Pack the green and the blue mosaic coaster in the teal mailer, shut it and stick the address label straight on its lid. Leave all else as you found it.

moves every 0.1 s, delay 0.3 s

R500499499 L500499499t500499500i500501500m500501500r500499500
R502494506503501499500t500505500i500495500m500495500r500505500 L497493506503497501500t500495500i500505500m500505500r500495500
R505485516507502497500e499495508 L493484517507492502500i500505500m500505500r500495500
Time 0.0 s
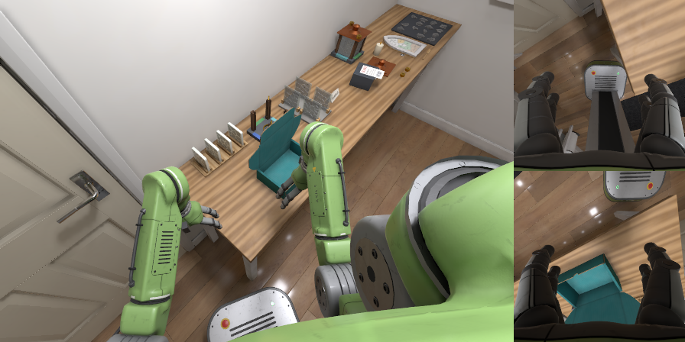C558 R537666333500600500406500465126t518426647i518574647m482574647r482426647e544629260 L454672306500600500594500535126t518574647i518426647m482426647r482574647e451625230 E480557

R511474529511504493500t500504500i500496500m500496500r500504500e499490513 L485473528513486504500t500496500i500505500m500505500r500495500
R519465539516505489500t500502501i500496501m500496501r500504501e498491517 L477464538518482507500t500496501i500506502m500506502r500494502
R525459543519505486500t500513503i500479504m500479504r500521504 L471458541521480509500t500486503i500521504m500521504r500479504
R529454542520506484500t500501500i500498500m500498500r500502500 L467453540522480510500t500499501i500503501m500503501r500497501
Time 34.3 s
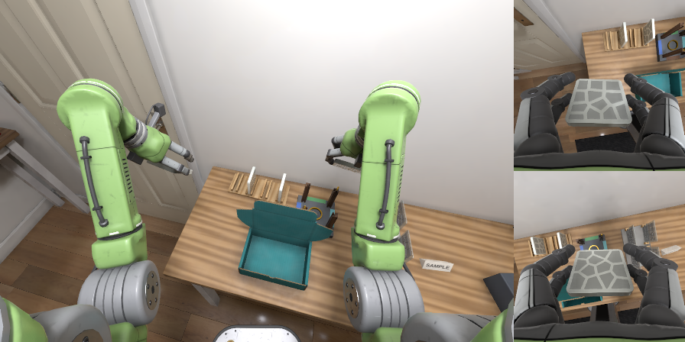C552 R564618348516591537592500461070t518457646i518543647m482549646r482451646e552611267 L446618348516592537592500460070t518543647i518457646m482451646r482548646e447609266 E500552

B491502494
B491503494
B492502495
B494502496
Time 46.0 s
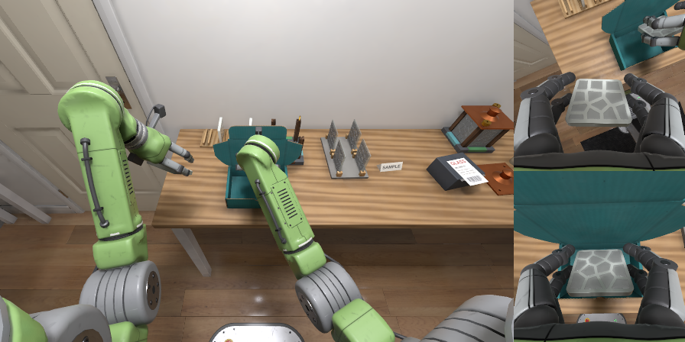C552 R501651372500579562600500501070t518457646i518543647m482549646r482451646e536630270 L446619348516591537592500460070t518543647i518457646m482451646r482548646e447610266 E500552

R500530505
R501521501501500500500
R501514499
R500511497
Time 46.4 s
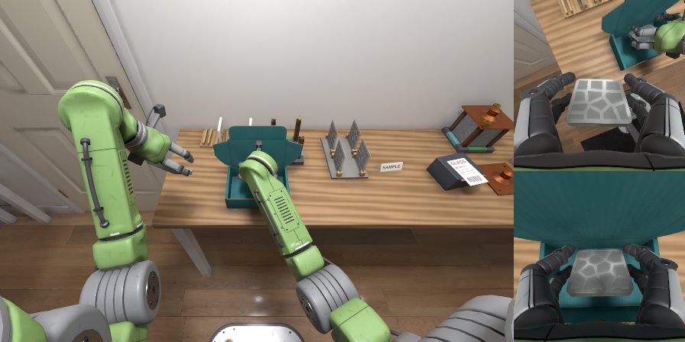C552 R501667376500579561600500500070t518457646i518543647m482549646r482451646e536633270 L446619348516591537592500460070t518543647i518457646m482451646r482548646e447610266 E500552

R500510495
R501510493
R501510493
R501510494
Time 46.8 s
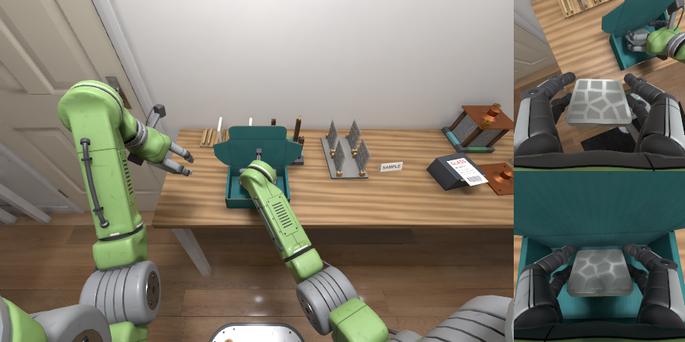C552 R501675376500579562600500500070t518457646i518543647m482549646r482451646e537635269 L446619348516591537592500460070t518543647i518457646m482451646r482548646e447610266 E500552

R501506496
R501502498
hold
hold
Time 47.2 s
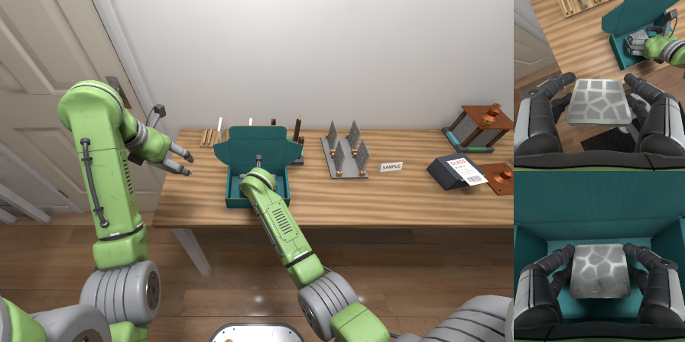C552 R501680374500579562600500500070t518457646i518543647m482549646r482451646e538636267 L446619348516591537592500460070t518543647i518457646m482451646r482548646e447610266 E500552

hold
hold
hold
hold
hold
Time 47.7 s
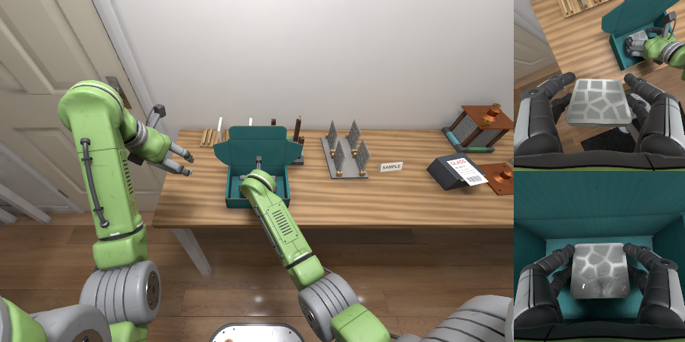C552 R501680374500578562600500500070t518457646i518543647m482549646r482451646e538636267 L446619348516591537592500460070t518543647i518457646m482451646r482548646e448610266 E500552

Rt500492500i500508500m500462494r500538494
Rt500487500i500513500m500467497r500533497
Rt500485500i500515500m500472499r500528499
Rm500474500r500526500
R501499499m500476500r500525500
Rm500478500r500523500
Rm500480500r500521500
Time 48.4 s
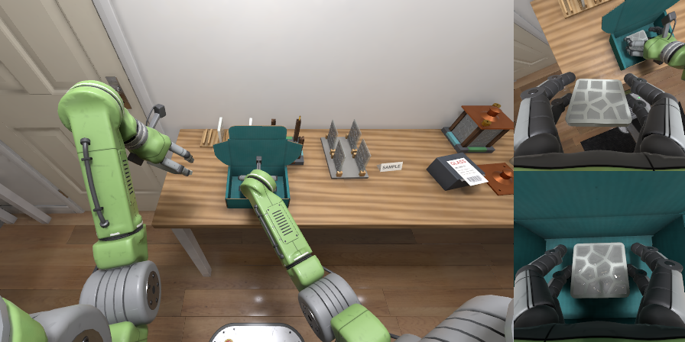C552 R501680374500579562600500500097t518443647i518556647m482549647r482451647e538636267 L446619348516591537592500460070t518543647i518457646m482451646r482548646e447610266 E500552

Rm500482500r500519500
Rm500484500r500517500
Rm500486500r500515500
Rm500488500r500514500
Rm500490500r500512500
Rm500492500r500510500
Rm500494500r500508500
Rm500495500r500506500
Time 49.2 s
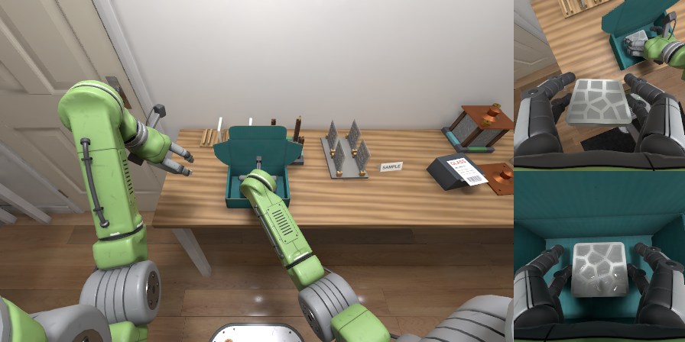C552 R502680374500579562600500500102t518440647i518559647m482550648r482450648e538636267 L446619348516591537592500460070t518543647i518457646m482451646r482548646e448610266 E500552

Rm500497500r500504500
Rm500499500r500502500
Rm500500499r500501499
Rm500502499r500499499
Rm500503499r500498499
Rm500504499r500496499
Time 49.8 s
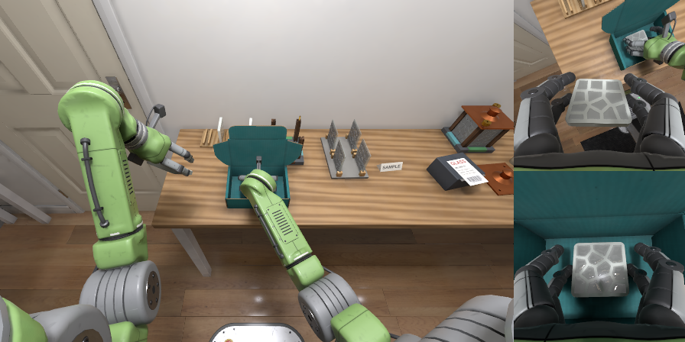C552 R502680374500579562600500500102t518440647i518559647m482551648r482449648e538636267 L446619348516591537592500460070t518543647i518457646m482451646r482548646e448610266 E500552

Rm500506499r500494499
Rm500506500r500494500
Rm500504500r500495500
hold
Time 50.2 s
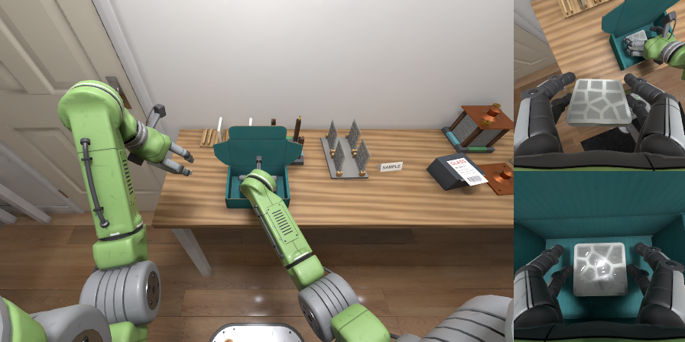C552 R502680374500579562600500500102t518440647i518559647m482554647r482447647e538636267 L446619348516591537592500460070t518543647i518457646m482451646r482548646e447610266 E500552

hold
R501494498
R501484496
R500475494
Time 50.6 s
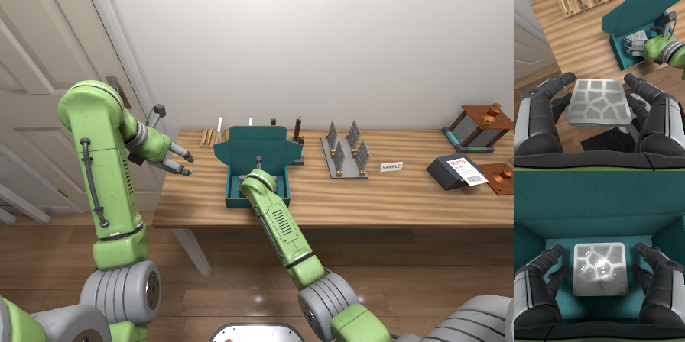C552 R502680374500579562600500500103t518440647i518559647m482559647r482441647e538636267 L446619348516591537592500460070t518543647i518457646m482451646r482548646e447610266 E500552

R500470492
R501464491
R501460490
R502454490e497493503 L508500501501498500500
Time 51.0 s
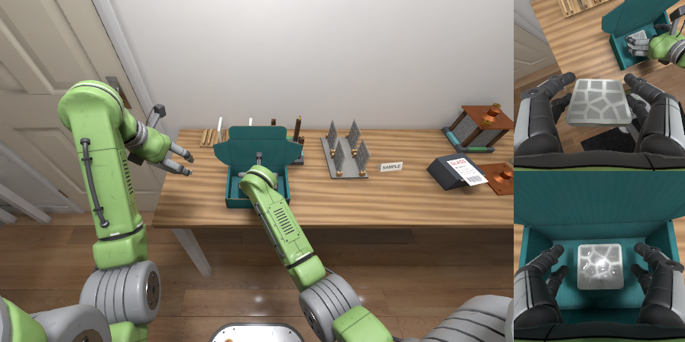C552 R502670372499578562600500500103t518440647i518559647m482559647r482441647e538635266 L446619348516591537592500460070t518543647i518457646m482451646r482548646e447610266 E500552

R504451489500499499500 L521501505503496500500
R510452489500497497500 L535503509504493499500
R520455491500494495500 L547504513506490499500
R531462492500491492500 L554506514507489499500
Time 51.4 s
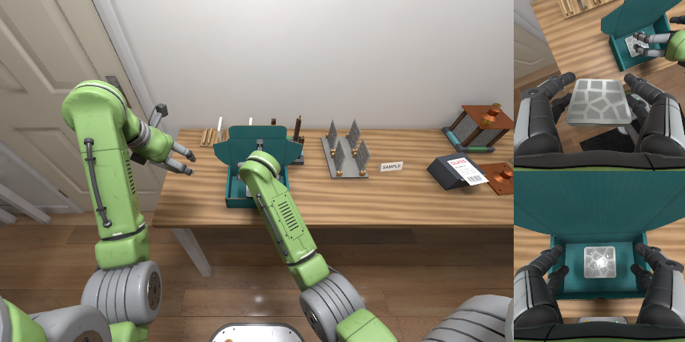C552 R502653368499578562600500501103t518440647i518559647m482559647r482441647e538631266 L448619349516591538592500462070t518543647i518457646m482451646r482548646e448610266 E500552

R540468493500488490500 L556506515507489498500
R546471495500486488500 L556506516507489498500
R549473496501485487500 L555506516508488498500
R549474495501484487500 L553508515508489499500
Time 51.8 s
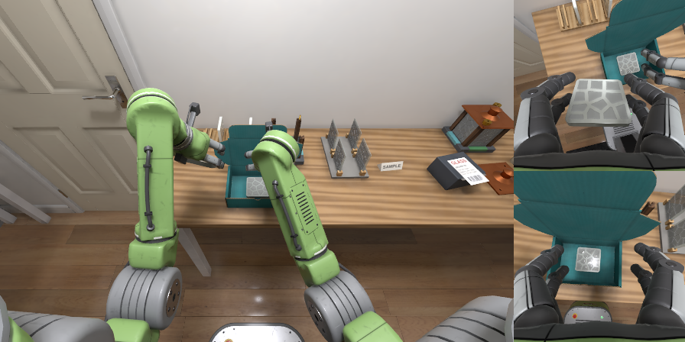C552 R512636365500578563599491511103t518440647i518559647m482559647r482441647e539627266 L468621356511587548597501476070t518543647i518457646m482451646r482548646e454616267 E500552

R549474495500485487500 L549512514507490499500
R548474495501485487500 L540520514505492498500
R548475495501485487500 L528529513504494498500
R542477495501487489500 L515535511503497499500
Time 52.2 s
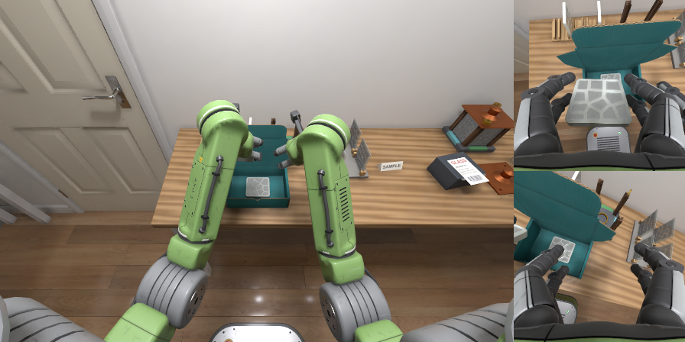C552 R536622363500577563588471536103t518440647i518559647m482559647r482441647e547624266 L493626364502581558600501495070t518543647i518457646m482451646r482548646e466620271 E500552

R534481496500489491500 L505535508
R522487497500493493500 L499526504
R509494498 L497512501
hold
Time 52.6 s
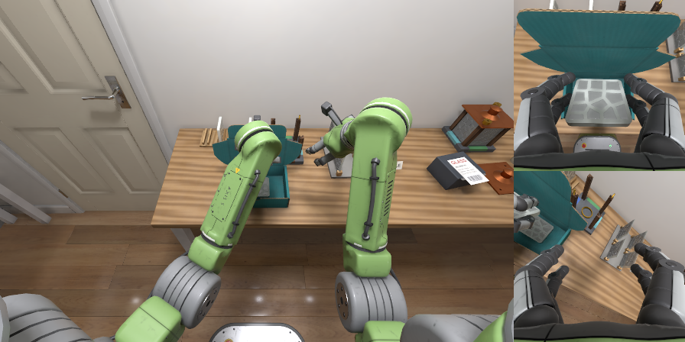C552 R554613362499577564573457553103t518440647i518559647m482559647r482441647e552620267 L502639370500579562600500500070t518543647i518457646m482451646r482548646e469625271 E500552

Re500504505 Le503507505
Re500503505 Le502507505
hold
R499499499
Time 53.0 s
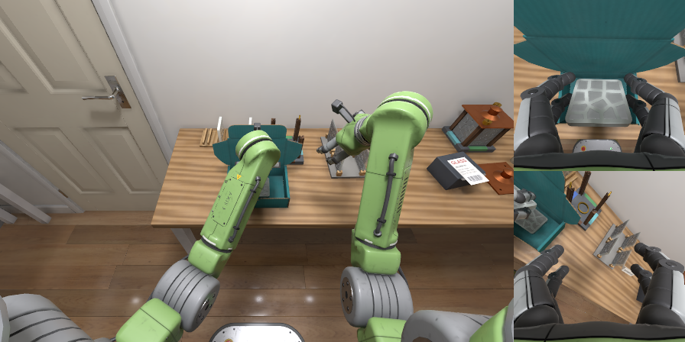C552 R557612361499576564571455554103t518440647i518559647m482559647r482441647e553620269 L501643370500579562600500500070t518543647i518457646m482451646r482548646e469627270 E500552

hold
hold
hold
R498499498
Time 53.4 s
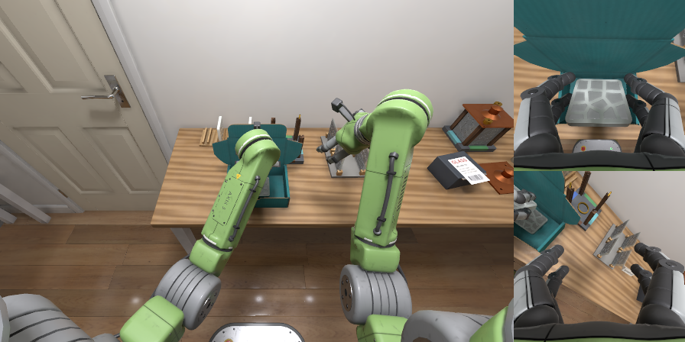C552 R557611361500577564571455554103t518440647i518559647m482559647r482441647e553620269 L501642370500579562600500500070t518543647i518457646m482451646r482548646e469628271 E500552

hold
hold
hold
Rt500508500i500495500m500495500r500505500 L499511502
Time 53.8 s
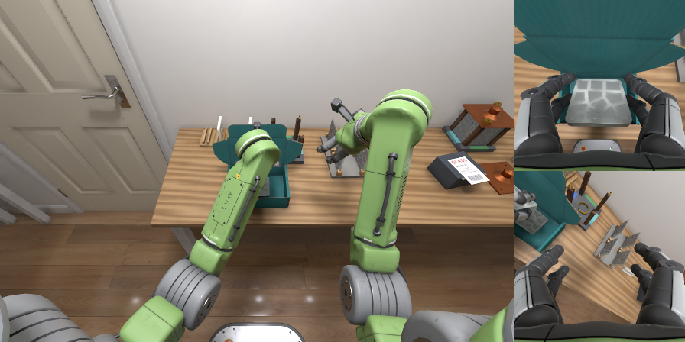C552 R556611361500577564571455554103t518440647i518559647m482559647r482441647e553620269 L501642370500579562600500500070t518543647i518457646m482451646r482548646e469628271 E500552

Rt500513500i500489500m500489500r500510500 L499525505
Rt500512500i500488500m500488500r500511500 L499535507
Ri500488500m500488500r500511500 L499539508
Rt500503500i500488500m500488500r500511500 L499538507
Rt500503500i500488500m500488500r500511500 L499534505
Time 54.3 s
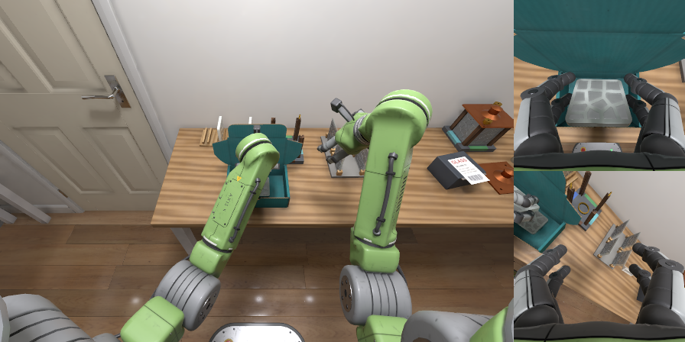C552 R556611361500576564571455554091t518448647i518554647m482554647r482445647e553620269 L501648372500579562600500500070t518543647i518457646m482451646r482548646e468629271 E500552

Rt500505500i500488500m500488500r500512500 L499525503
Rt500507500i500488500m500488500r500512500 L499517500
Rt500510500i500489500m500489500r500512500 L499511498
Rt500512500i500495500m500495500r500506500 L499511496
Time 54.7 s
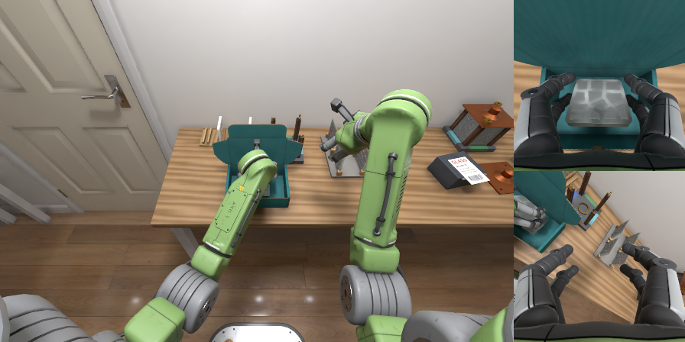C552 R556611361500577564571455554066t518456647i518538647m482538647r482461647e553620269 L501666375500579561600500500070t518543647i518457646m482451646r482548646e467634269 E500552

Rt500512500i500496500m500496500r500505500 L499510494
Rt500503499i500493498m500493498r500507498 L499510493
Rt500511496i500479493m500479493r500522493 L500511493
Rt500501500i500499500m500499500r500501500 L500510494
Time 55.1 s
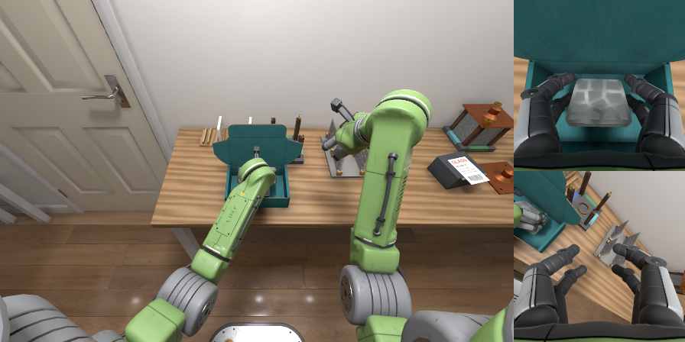C552 R556611361500577564571455554043t518468647i518527647m482527647r482472647e553620269 L501671375500579562600500500070t518543647i518457646m482451646r482548646e466635268 E500552

Rt500509499i500492498m500492498r500509498 L499506496
Rt500498502i500511503m500511503r500490503 L499502498
Ri500508502m500508502r500492502
Rt500497501
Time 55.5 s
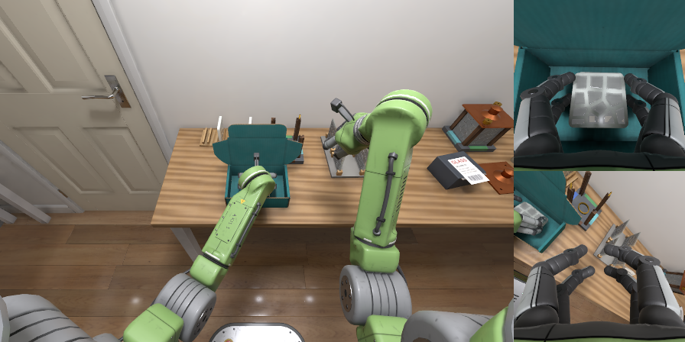C552 R556611361500577564571455554022t518476645i518514643m482514643r482485643e553620269 L501675373500578562600500500070t518543647i518457646m482451646r482548646e466636266 E500552

hold
hold
L500499499
hold
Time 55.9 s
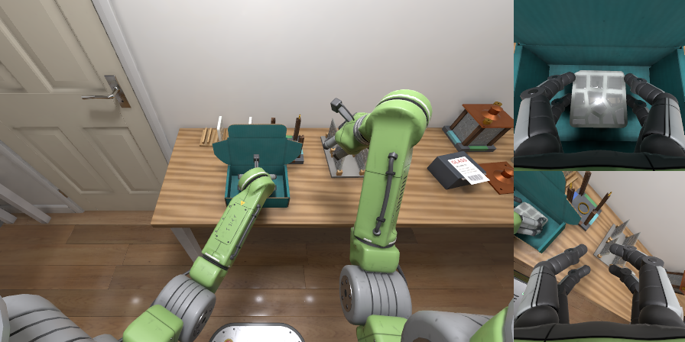C552 R556611361500577564571455554033t518475646i518524646m482524646r482475647e553620269 L501676373500578562600500500070t518543647i518457646m482451646r482548646e465637266 E500552

hold
Lt500505500i500495500m500541493r500460493
Lt500510500i500489500m500536495r500465495
L500500499t500515500i500485500m500530499r500471499
Li500488500m500528500r500473500
L500499499m500526500r500475500
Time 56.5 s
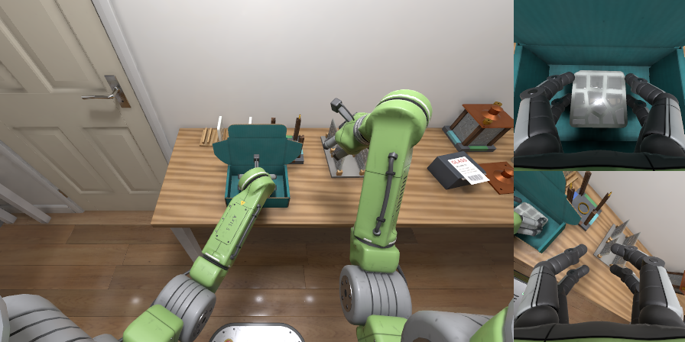C552 R556611361500577564571455554033t518475646i518525646m482525646r482475647e553620269 L501676373500579562600500500080t518548647i518452647m482451646r482548646e466636266 E500552

Lm500524500r500477500
Lm500522500r500479500
Lm500520500r500481500
Lm500518499r500483500
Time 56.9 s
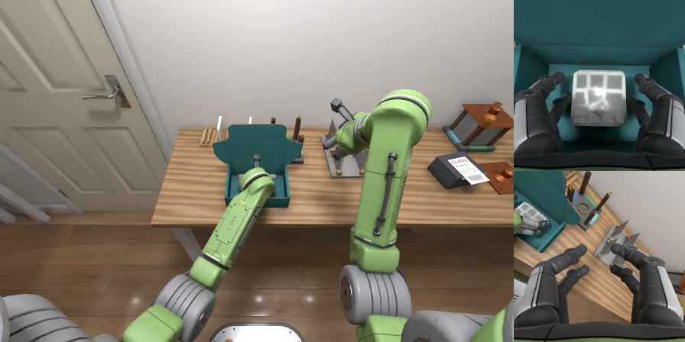C552 R556611361500577564571455554033t518475646i518525646m482525646r482475647e553620269 L501676373500579562600500500102t518559647i518441647m482451648r482549648e466636266 E500552

Lm500516499r500484500
Lm500514499r500486500
Lm500512499r500488500
Lm500510500r500490500
Lm500508500r500492500
Lm500506500r500494500
Lm500504500r500496500
Lm500502499r500497499
Lm500501499r500499499
Lm500499499r500501499
Lm500498500r500502499
Lm500497500r500503499
Lm500494500r500506500
Lm500494499r500506500
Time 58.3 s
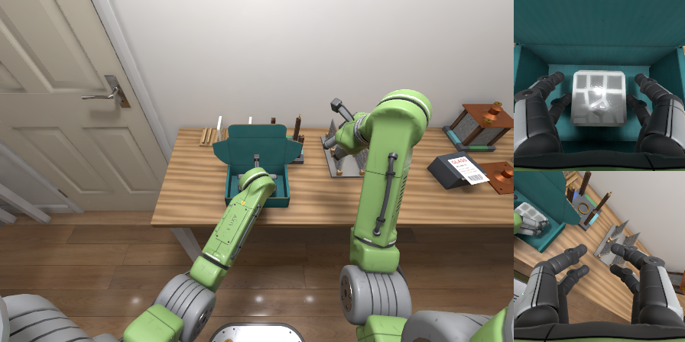C552 R556611361500577564571455554033t518475646i518525646m482525646r482475647e553620269 L501676373500579562600500500102t518559647i518441647m482448647r482552647e466636266 E500552

Lm500495499r500505500
hold
hold
L500497499
L500488497
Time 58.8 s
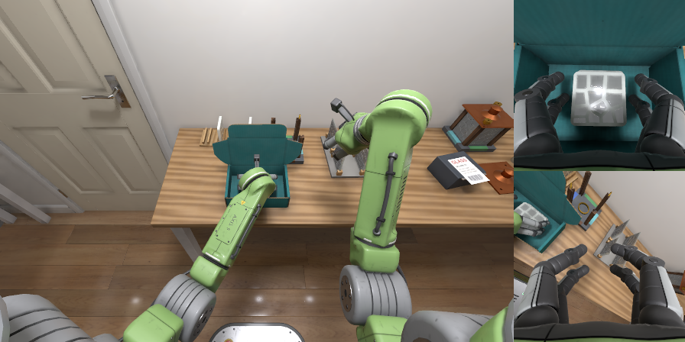C552 R556611361500577564571455554033t518475646i518525646m482525646r482475647e553620269 L501676373500579562600500500102t518559647i518441647m482441646r482559647e466636266 E500552

L499477495
L499468494
R498499499500499499500 L500462493
R489498503498495497500 L500454490
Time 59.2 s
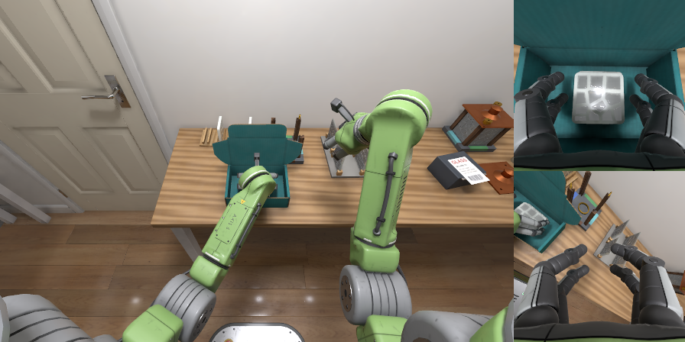C552 R556611361500577564571455554033t518475646i518525646m482525646r482475647e553620269 L501673372500579562600500500102t518559647i518441647m482441646r482559647e466636266 E500552

R478497508496491495500 L498449489
R466495513494487492500 L491448490499504500500
R457494516492483490500 L482452491499510500500
R451492518491481489500 L471458493499516501500e488492503
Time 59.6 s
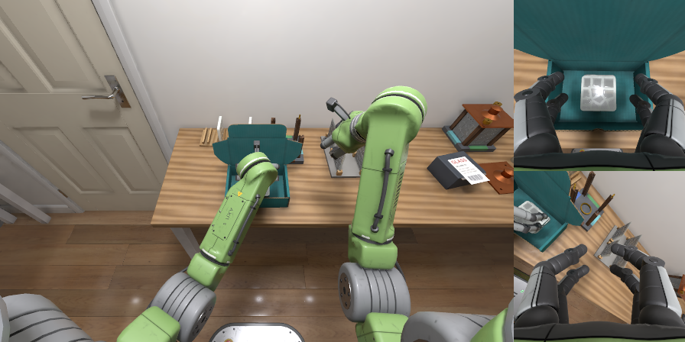C552 R553611363499578563567454559033t518475646i518525646m482525646r482475647e552619270 L501655369500578562600500500103t518559647i518441647m482441646r482559647e466633266 E500552

R449492519491480489500e478474534 L462464495499521501500e483494506
R449493519491480489500e476473534 L457470497498523500500e489497505
R451494519491480489500 L457475498498524500500
R453495518491481490500 L458477500499525501500
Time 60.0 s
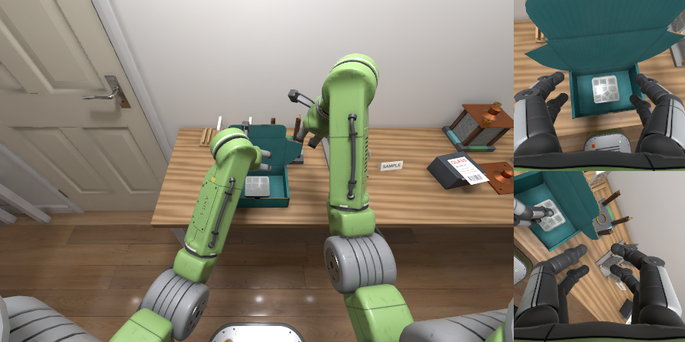C552 R532609371497587550538455581033t518475646i518525646m482525646r482475647e543608284 L490634365513579560597501478103t518559647i518441647m482441646r482559647e461628267 E500552

R457498517492483491500 L460479501499525501500
R470507515495488494500 L465484506498526501500
R485514511498493497500 L470491511498528501500
R496512506 L478499518499529501500
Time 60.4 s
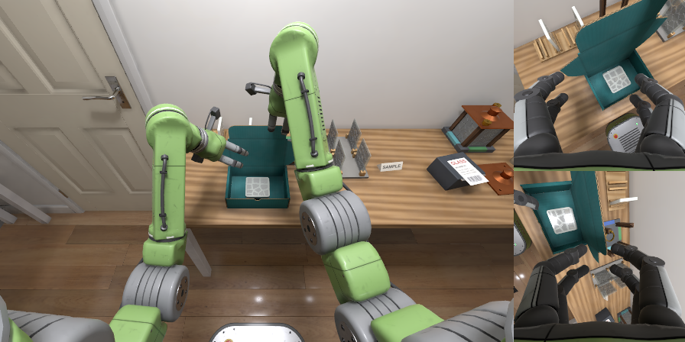C552 R511608379499593536506464593033t518475646i518525646m482525646r482475647e532595297 L473625364533580550583501444103t518559647i518441647m482441646r482559647e453623273 E500552

L485505522500529501500
L491510525500529501500
R501499498500500500500 L495513527500527501500
L496514526500525501500
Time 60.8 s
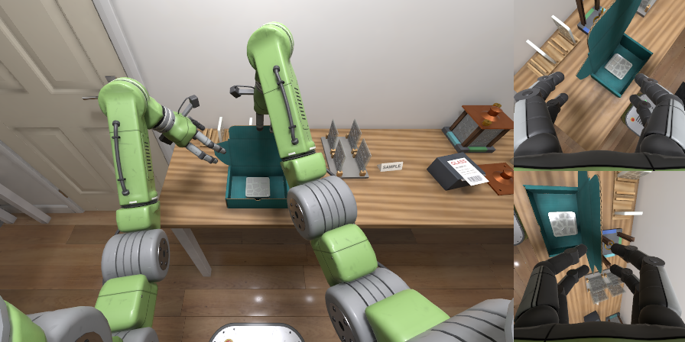C552 R507612382500594534499466594033t518475646i518525646m482525646r482475647e530595299 L463624371550582530551500414103t518559647i518441647m482441646r482559647e444612287 E500552

L497514523500523501500
L499511519500518501500
L500508514500513502500
R502499498 L501504506501507502500
